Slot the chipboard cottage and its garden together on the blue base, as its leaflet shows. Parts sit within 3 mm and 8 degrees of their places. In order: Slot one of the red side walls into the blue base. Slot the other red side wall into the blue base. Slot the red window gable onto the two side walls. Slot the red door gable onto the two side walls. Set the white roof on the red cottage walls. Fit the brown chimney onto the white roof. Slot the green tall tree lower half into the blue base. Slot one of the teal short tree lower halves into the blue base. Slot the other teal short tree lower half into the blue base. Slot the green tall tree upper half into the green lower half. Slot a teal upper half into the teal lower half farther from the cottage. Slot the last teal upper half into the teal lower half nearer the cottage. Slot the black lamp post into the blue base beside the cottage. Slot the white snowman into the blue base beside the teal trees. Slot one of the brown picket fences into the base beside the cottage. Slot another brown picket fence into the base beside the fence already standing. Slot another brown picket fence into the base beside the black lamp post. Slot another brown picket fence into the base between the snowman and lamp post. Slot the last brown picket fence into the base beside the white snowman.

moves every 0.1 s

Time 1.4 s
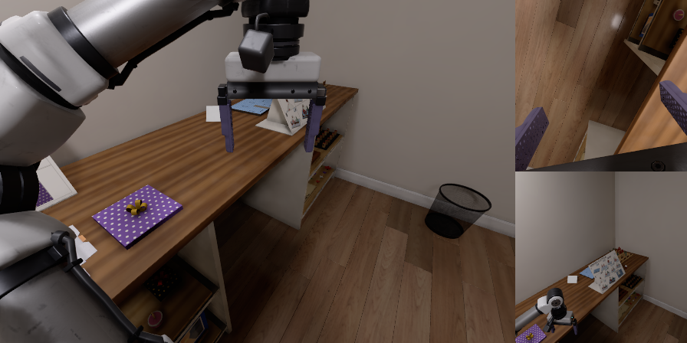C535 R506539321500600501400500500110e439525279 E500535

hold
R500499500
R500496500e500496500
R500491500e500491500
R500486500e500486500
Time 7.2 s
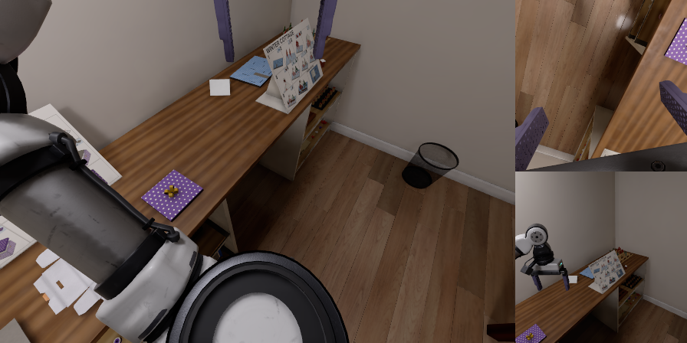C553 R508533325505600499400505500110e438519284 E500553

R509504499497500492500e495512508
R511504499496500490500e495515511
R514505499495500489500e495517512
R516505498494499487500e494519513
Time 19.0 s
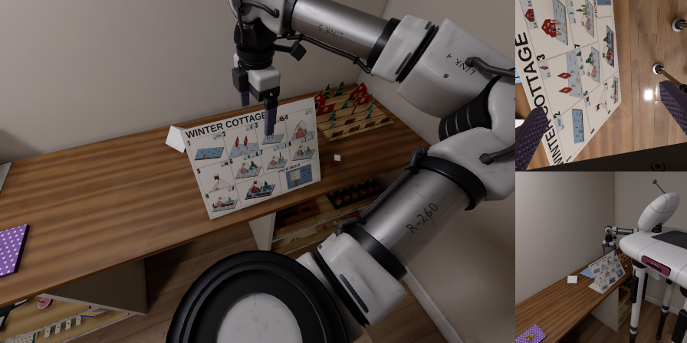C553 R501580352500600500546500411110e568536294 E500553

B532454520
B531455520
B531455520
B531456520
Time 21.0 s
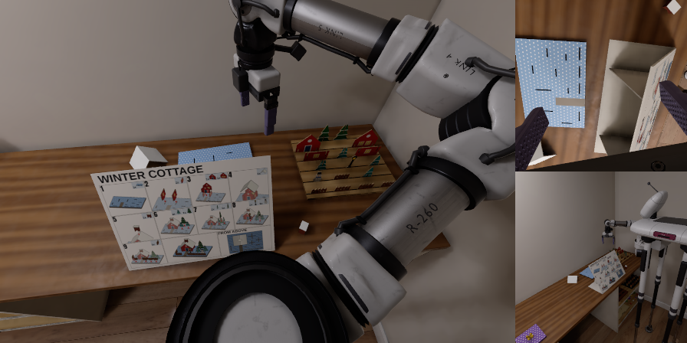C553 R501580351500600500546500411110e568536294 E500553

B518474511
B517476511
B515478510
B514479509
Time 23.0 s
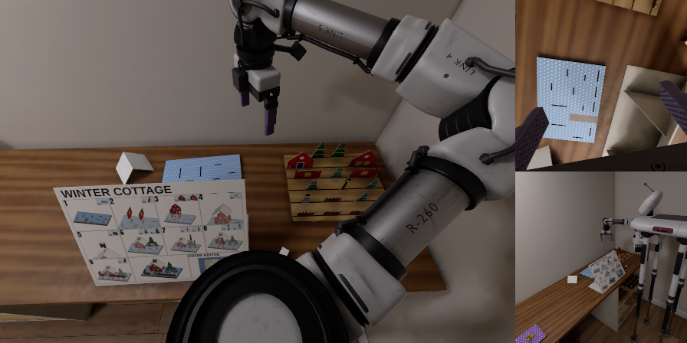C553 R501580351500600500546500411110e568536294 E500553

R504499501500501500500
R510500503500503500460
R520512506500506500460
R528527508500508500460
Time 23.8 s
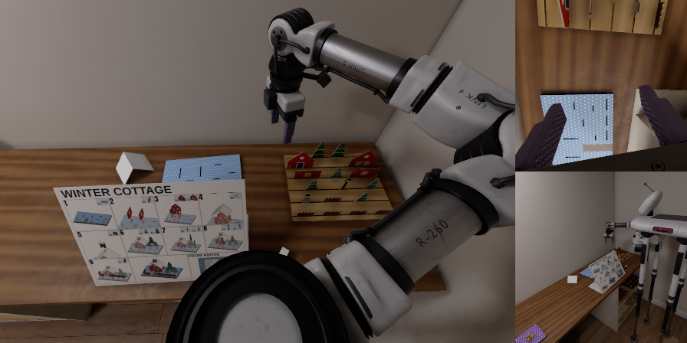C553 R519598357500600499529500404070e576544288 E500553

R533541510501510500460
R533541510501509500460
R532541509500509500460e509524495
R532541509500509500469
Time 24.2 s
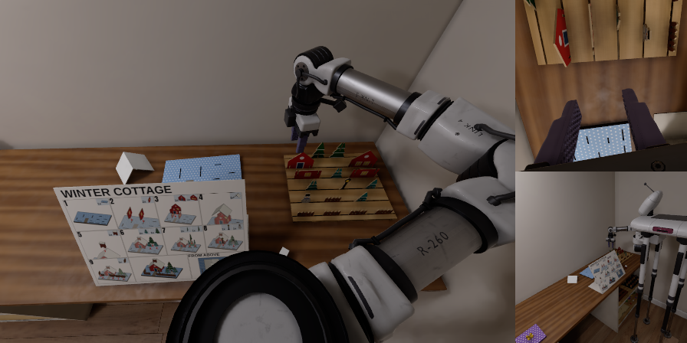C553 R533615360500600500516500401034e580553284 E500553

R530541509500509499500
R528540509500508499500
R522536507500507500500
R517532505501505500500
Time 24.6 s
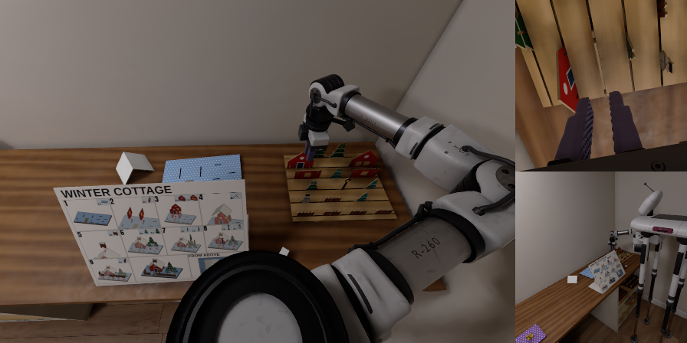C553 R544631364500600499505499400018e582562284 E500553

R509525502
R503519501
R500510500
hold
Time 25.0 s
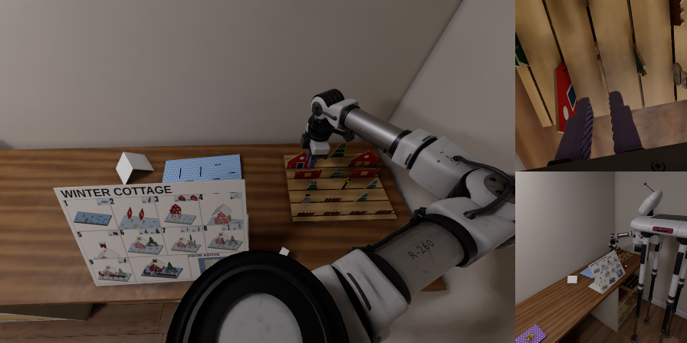C553 R546640364500600500503500400018e583566284 E500553

hold
hold
R503509499
R505518498500501500500
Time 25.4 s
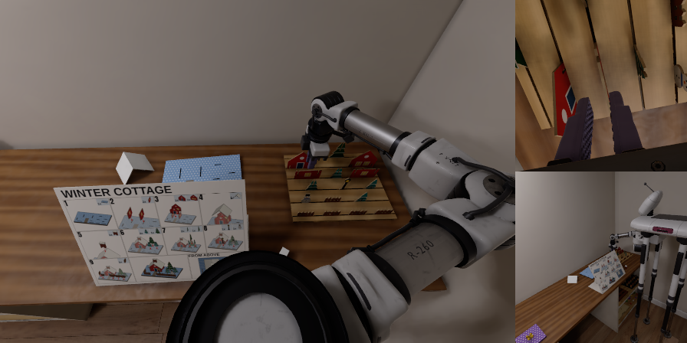C553 R547642364500600500503500400018e583567283 E500553

R505520498
R502516499
R500519499
R500522500
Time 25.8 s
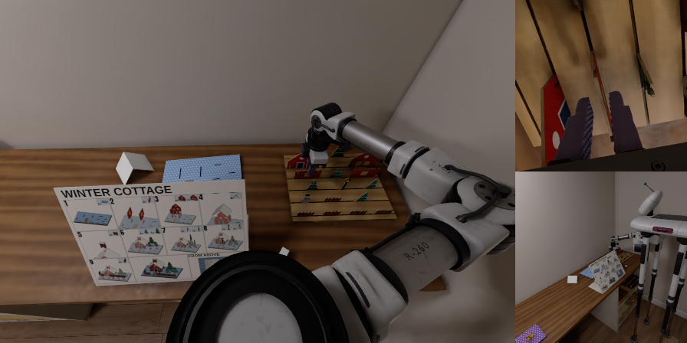C553 R548650364500600500502500400018e583571283 E500553

R500517500
R500509500
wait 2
R500500500500500500482
hold
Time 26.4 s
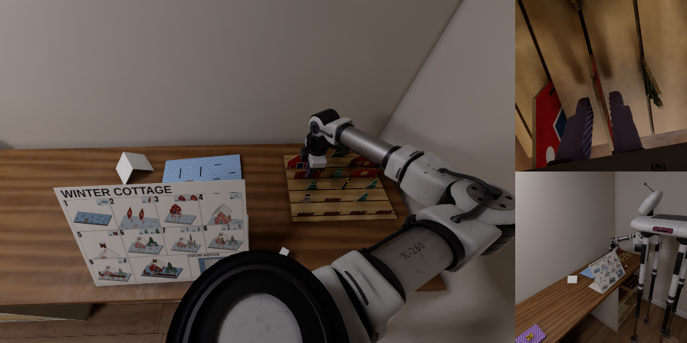C553 R548654364500600500502500400018e583573284 E500553

hold
hold
hold
hold
hold
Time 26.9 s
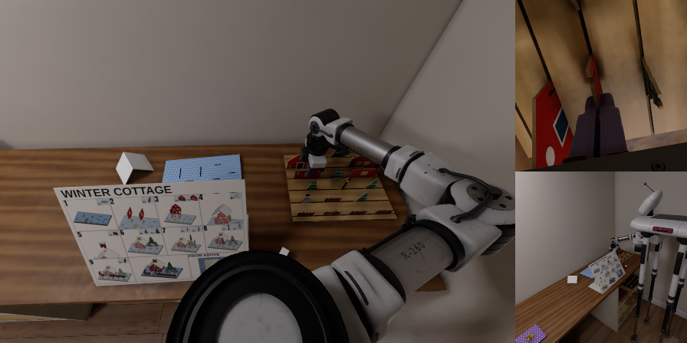C553 R548654364500600500502500400002e583573284 E500553

hold
R499490500
R496481501500498500500
R483478501500493500500
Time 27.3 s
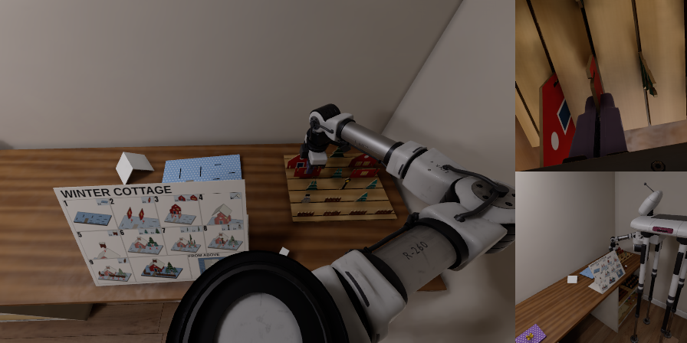C553 R547649364500600501504501400002e583571284 E500553

R468482502499487500500
R457487503500483500500e491497518
R454493503500481500500
R452497502500481500500
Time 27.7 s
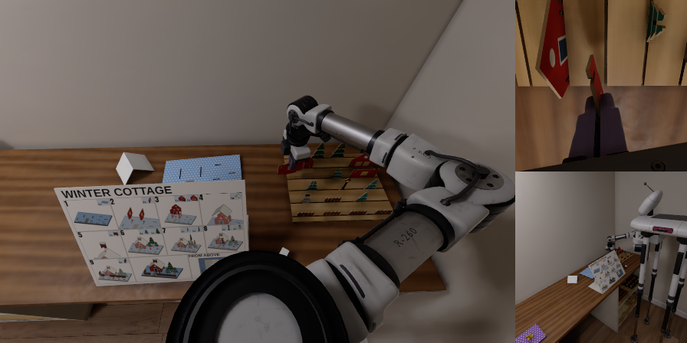C553 R529644365500600500528500404002e579569291 E500553

R452498503500481500500
R451499503500480501500
R452499503500480501500
R452500503500481500500
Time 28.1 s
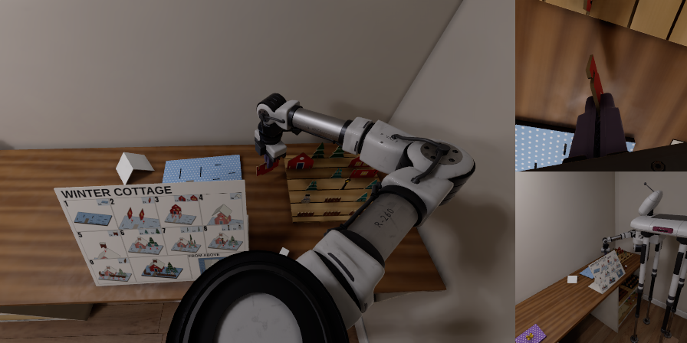C553 R509644366500600500554500416002e572569302 E500553

R452500503500481500500
R452500503500481500500
R452499503500481501500
R452499503500481501500
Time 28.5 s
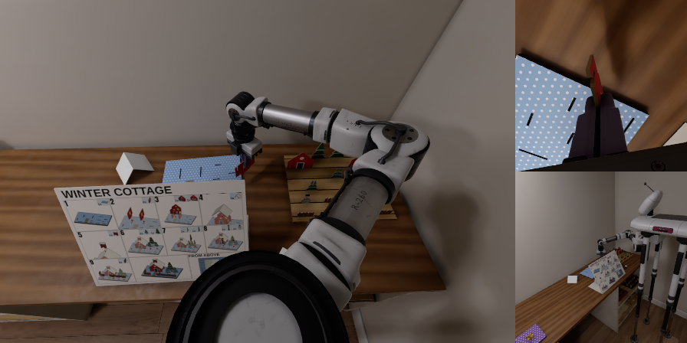C553 R489644368500600500574500433002e561570313 E500553

R452499503500480500500
R452499503501480500500e466505525
R452499503501481500500
R452500503500481500500
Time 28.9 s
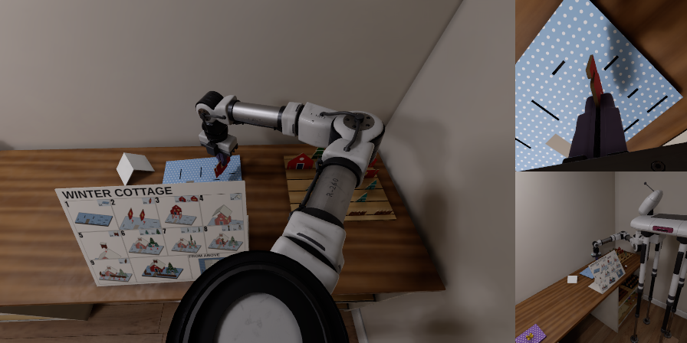C553 R469644369500600500590500457002e548572324 E500553

R452500503500481500500
R452500503500481501500
R452500503500481501500
R452500502500481500500
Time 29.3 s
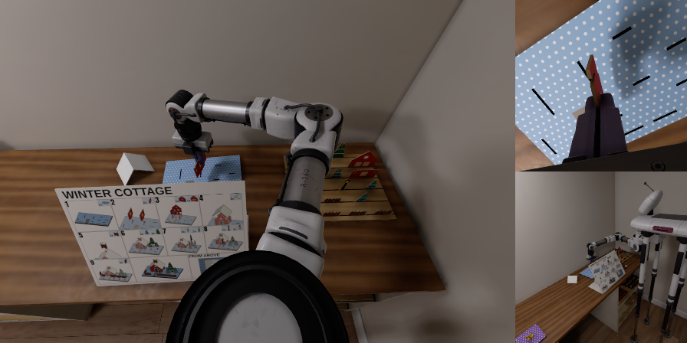C553 R449644371500600500599500483002e531573332 E500553

R454501502501481500500
R459504502501483500500
R466506503500486501500
R475508502500490501500
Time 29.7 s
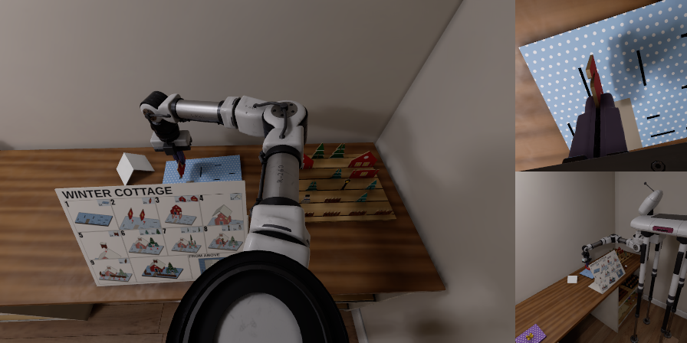C553 R434645372500600500600500504002e516574336 E500553

R484509501500494500500
R493507500500497500500
hold
hold
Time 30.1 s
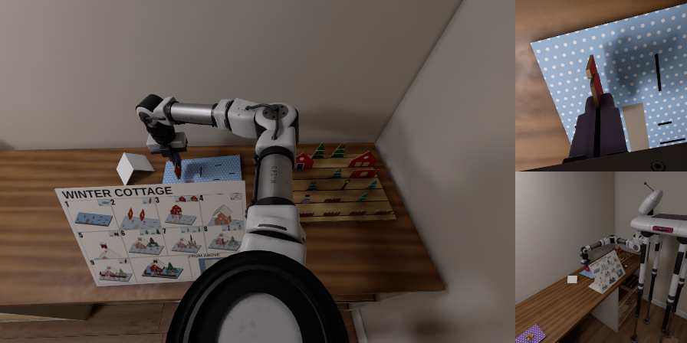C553 R430648372500600500599500510002e511576336 E500553

hold
R497503500
R495507500
R496509500
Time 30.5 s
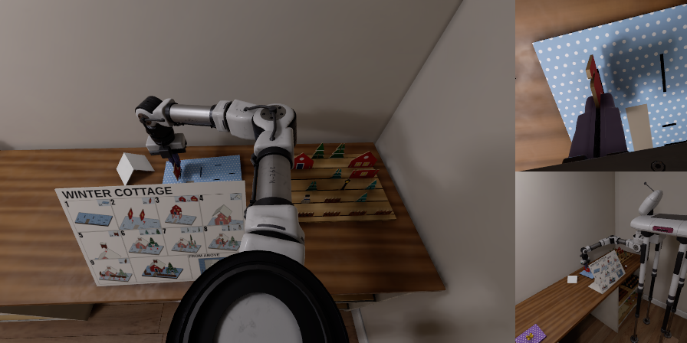C553 R429650372500600500599500510002e510577336 E500553

R499508500
R501508500
R501508500
R500508500501500500500
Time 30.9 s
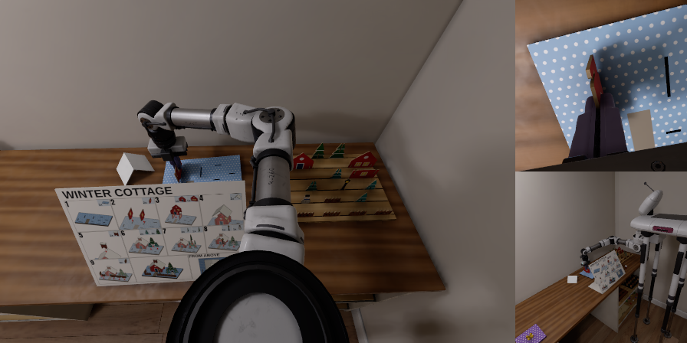C553 R429653372500600500599500510002e510578336 E500553

R499507500
hold
R500501500
hold
hold
R500500500500500500516
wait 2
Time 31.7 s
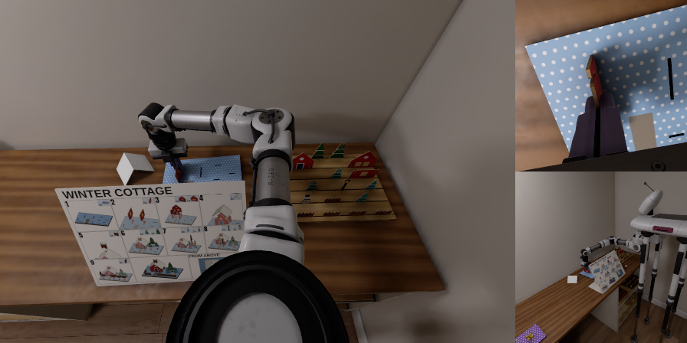C553 R429654372500600501599500510002e510579336 E500553

hold
hold
R500500500
hold
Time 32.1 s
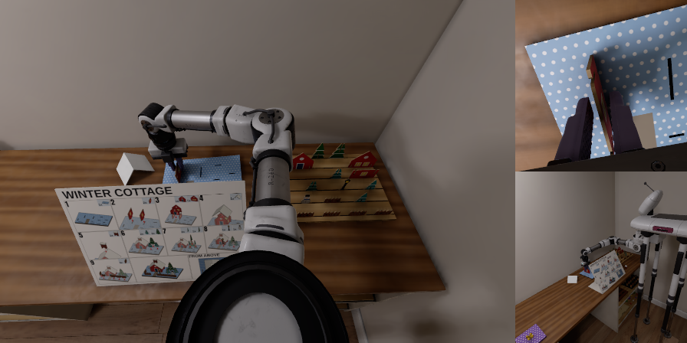C553 R429655372500600501599500510018e510579336 E500553

hold
hold
hold
R500488500
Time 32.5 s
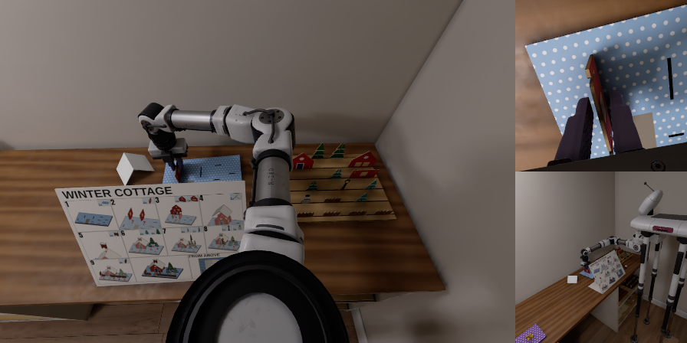C553 R429654372500600501599500510018e510579336 E500553

R502476500501499500500
R510468500501497500500
R521470499500495500500
R536475499499491500500
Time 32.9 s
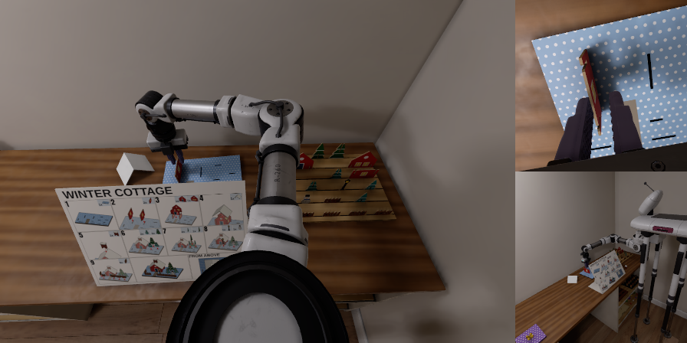C553 R433643372500600501599500514018e515573336 E500553

R548482499499488500500
R555487499500486500500
R556490498500486500500
R557493498500486500500
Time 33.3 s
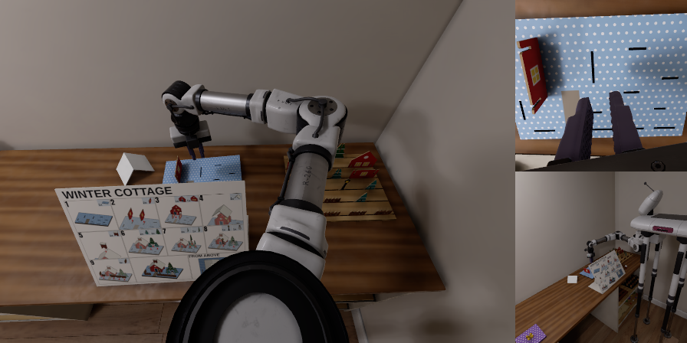C553 R454637371499600501595500532018e534568330 E500553

R557495498499486499500
R557496498499485499500
R557496498499485500500
R557497498500486500500e539501472
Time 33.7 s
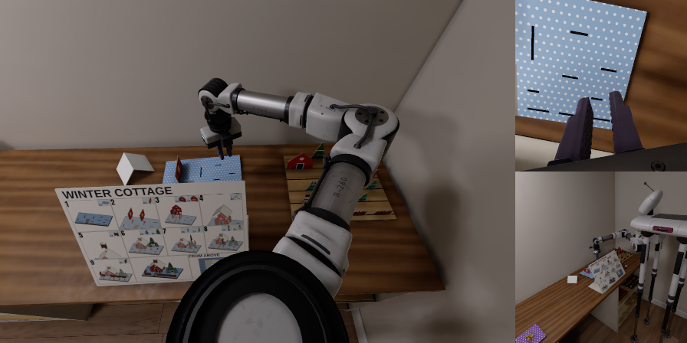C553 R478635370499600501586500551018e553566320 E500553

R557498498500486500500
R557499498500485500500
R557498499500485500500
R557498498500486499500
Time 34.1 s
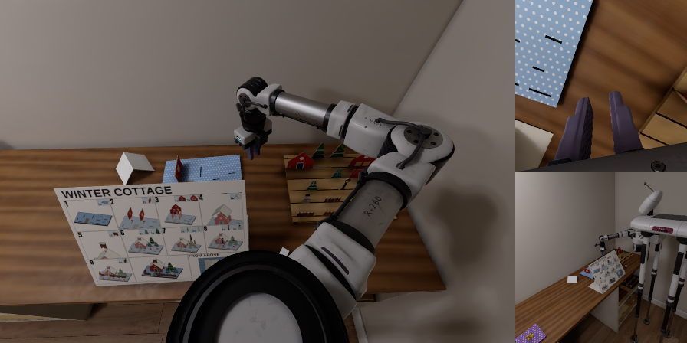C553 R502634369499600501573500568018e567566307 E500553

R557499498499486499500
R557500498499485500500
R556500498500485500500
R557500498500486500500
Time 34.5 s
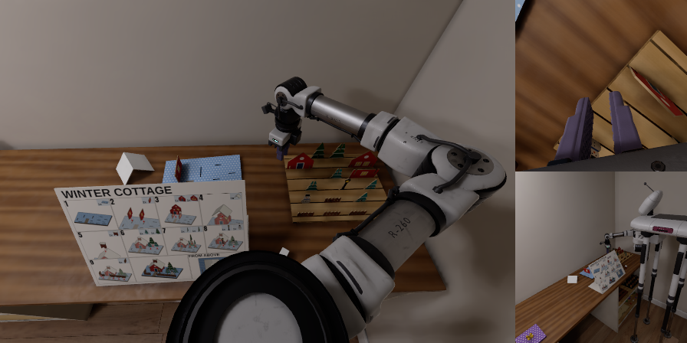C553 R525634368499600500558500582018e577566294 E500553

R557500499500486500500
R557501499500485500500
R557502498500485499500
R557502498500485499500
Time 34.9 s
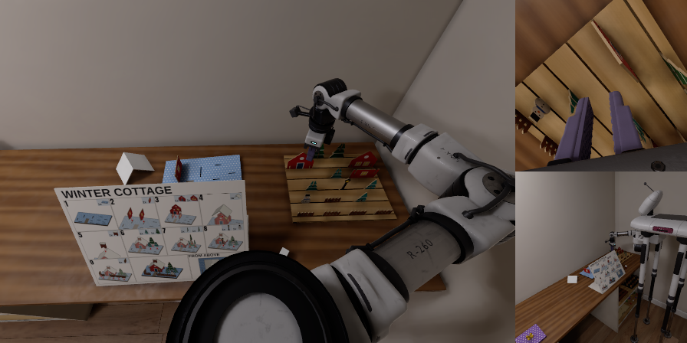C553 R549634367499600500540500592018e583566283 E500553

R557503498500486500500
R557504498500486500500
R557505498500485500500
R556507498500485499500
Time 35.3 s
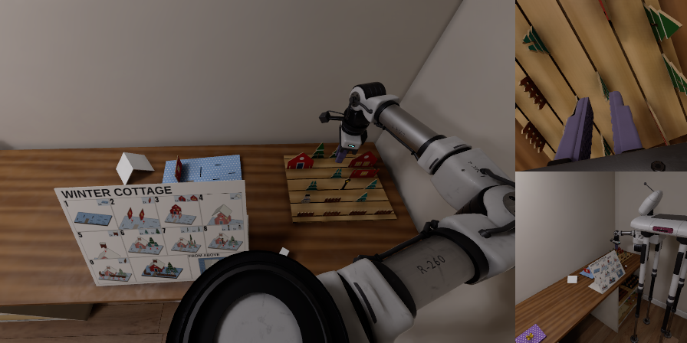C553 R573635366499600500520500598018e586568277 E500553

R554509498500486499500
R548511499500488500500
R540512499500490500500
R527514499500493499500
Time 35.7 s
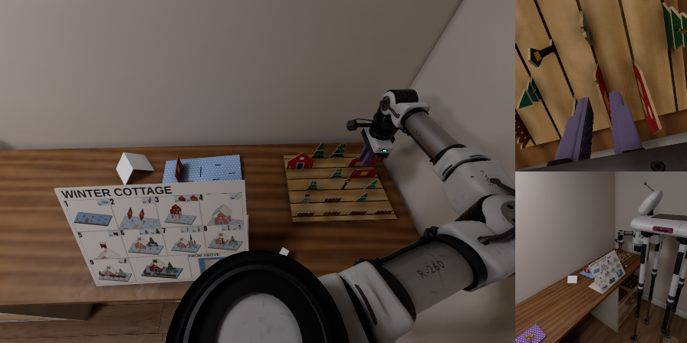C553 R593639365499600500502500600018e586571276 E500553

R515514500500496499500
R506509500500498500500
R502503500
R500500500
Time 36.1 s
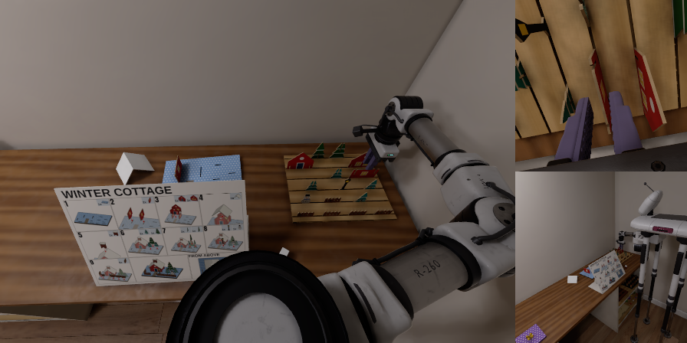C553 R597643364500600500498500600018e586573276 E500553

hold
R500502500
R501509501
R501517501
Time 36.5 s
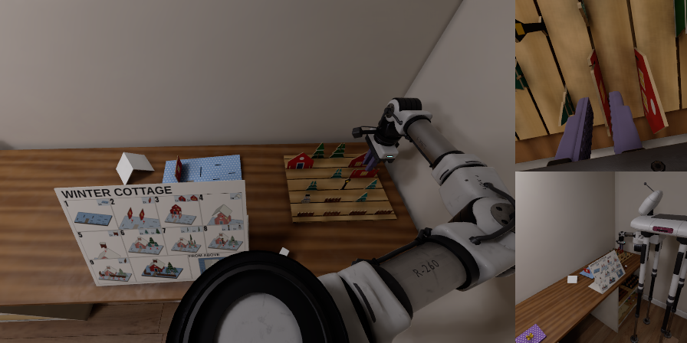C553 R598646365500600500498500600018e586574276 E500553

R500523501
R500524500
R500517500
R500509500
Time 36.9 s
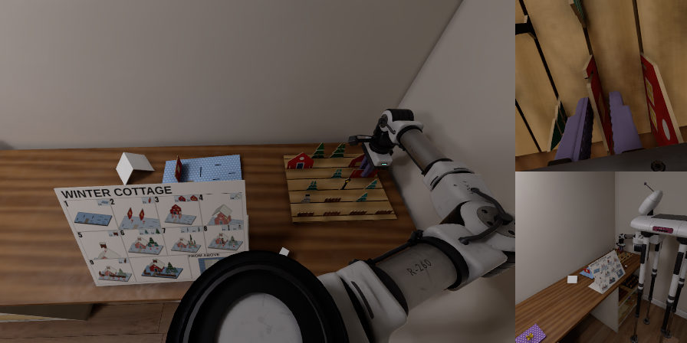C553 R598654365500600500498500600018e585579277 E500553

hold
R500501500
R500500500500499500482
hold
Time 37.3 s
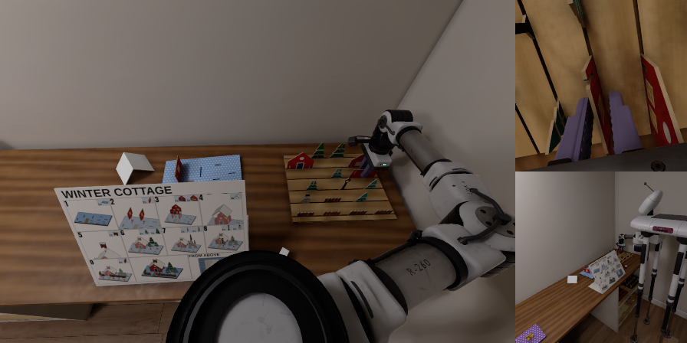C553 R598654365500600500498500600018e585579277 E500553

hold
hold
hold
hold
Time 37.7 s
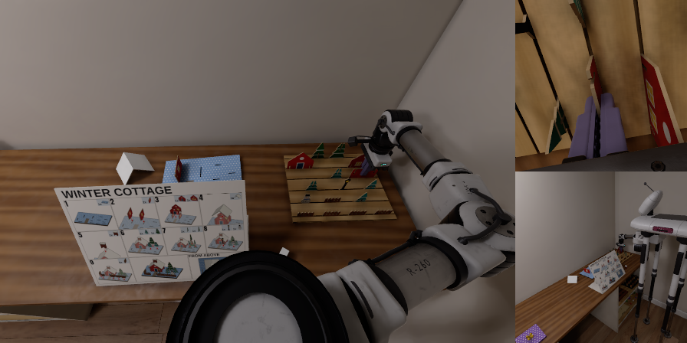C553 R598654365500600500498500600002e585579277 E500553

hold
hold
R500489500
R499475500
R494460499500498500500e502483494
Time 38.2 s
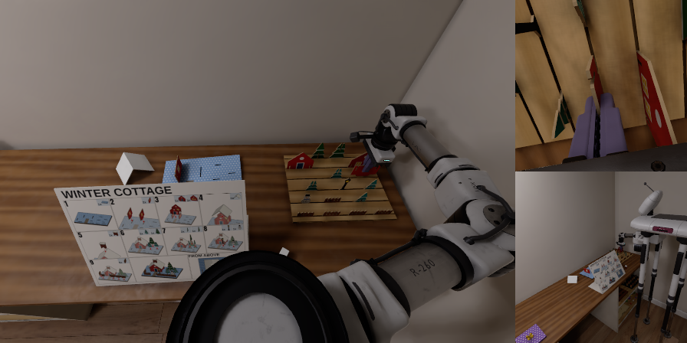C553 R597648365500600500497500600002e586577277 E500553

R486454498500496500500
R474455497500492500500
R463462496500488500500
R454472495500485500500
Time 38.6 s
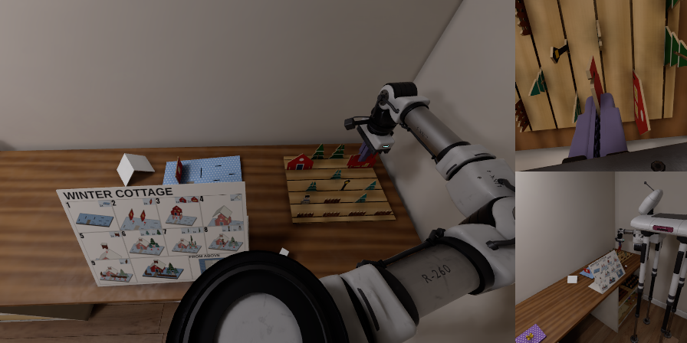C553 R585632364500600501484499599002e587569274 E500553

R448481495499484500500
R445490496499483501500
R443496497500482501500
R443501497500482500500
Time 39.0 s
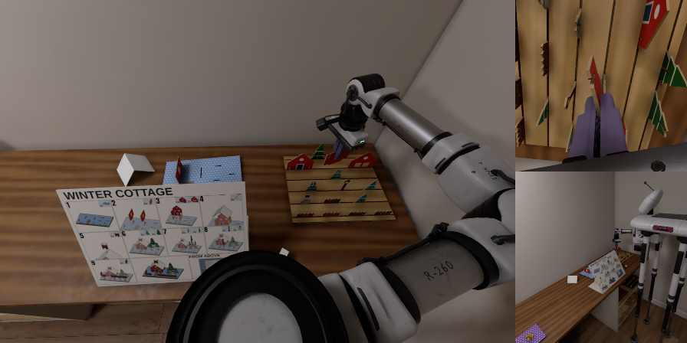C553 R562628362500600500460500592002e586566275 E500553

R443504497500482500500
R444507498500482501500
R444509499500482501500
R444510500500483500500
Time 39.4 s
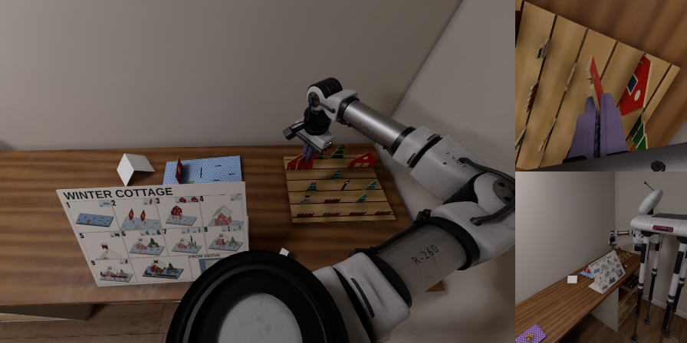C553 R542631362500600500440500580002e583566282 E500553

R444509501500483500500
R444509502500482500500
R445510502500482501500
R444510503500482501500e479510533
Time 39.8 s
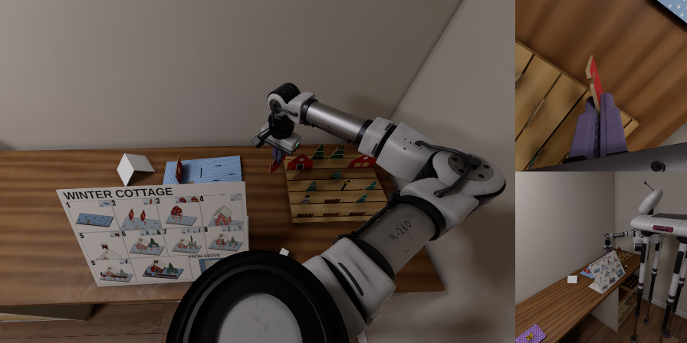C553 R516635363500600500420500560002e577568295 E500553

R444510504500482500500
R444509504500482500500
R445510505500483500500
R445510506500483501500
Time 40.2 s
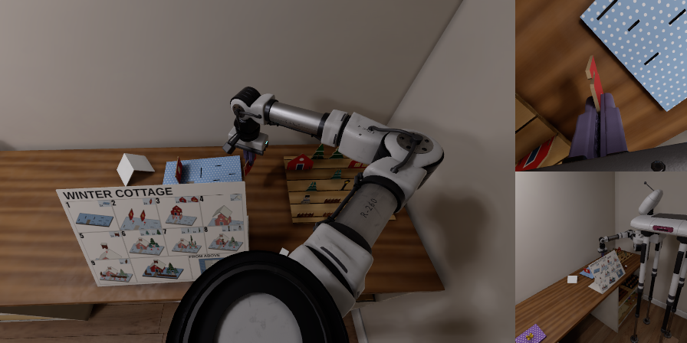C553 R492639365500600500408500538002e565571309 E500553

R444510506500482501500
R445511507500482500500
R445511508500483500500
R446511508501483500500
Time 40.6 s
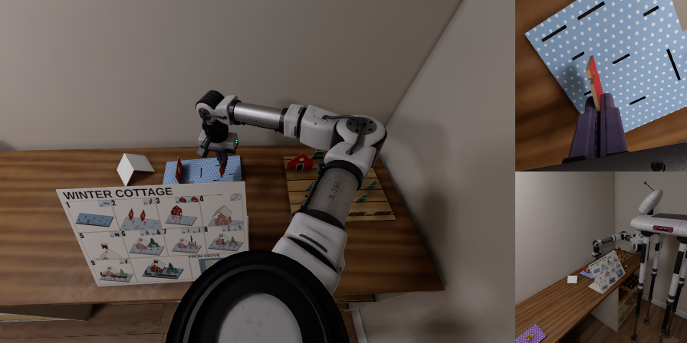C553 R469643368500600499401500514002e549574323 E500553

R448512508501483501500e457512523
R454512508500485501500
R461512507500488500500
R472510506501491500500
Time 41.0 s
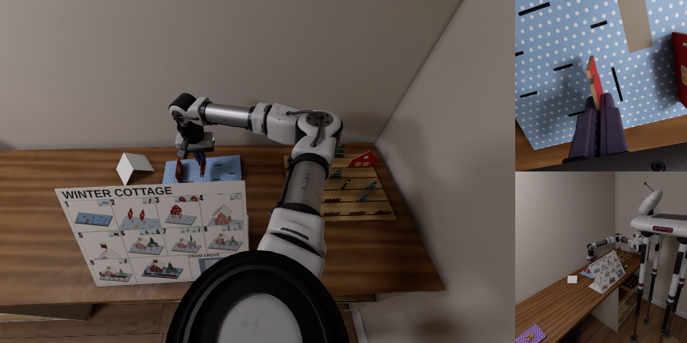C553 R453647371500600499400500495002e532577331 E500553

R482510503500494500500
R492506502
hold
hold
hold
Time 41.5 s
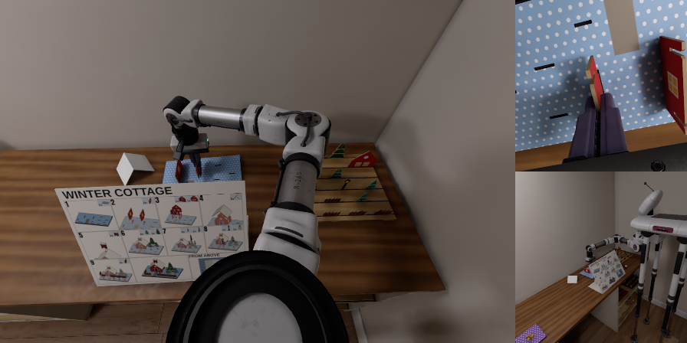C553 R448650372500600500401500490002e527578333 E500553

R500500500
hold
R500503500
R500505500500499500500
R500508500
